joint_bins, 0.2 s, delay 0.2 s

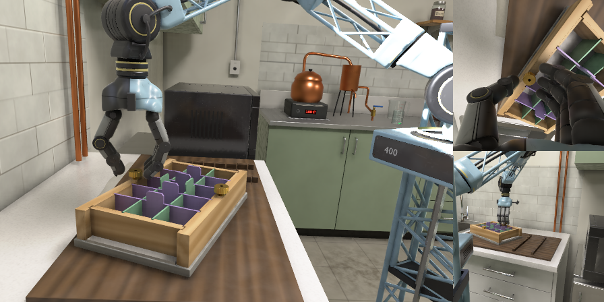R joints 53 55 61 92 128 -65 33, 752 -198 116, -1 -1 -100, -98 21 0, 36, tips 0 -31 176, 30 28 178, 0 29 178, -30 28 178. Torso joints 561. Camera 865 461 331, -42 -87 -26, -90 42 6

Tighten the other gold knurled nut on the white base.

132 136 139 128 119 120 66 60 128 128 128 128 128 128 128 128 128 128 128 128 128
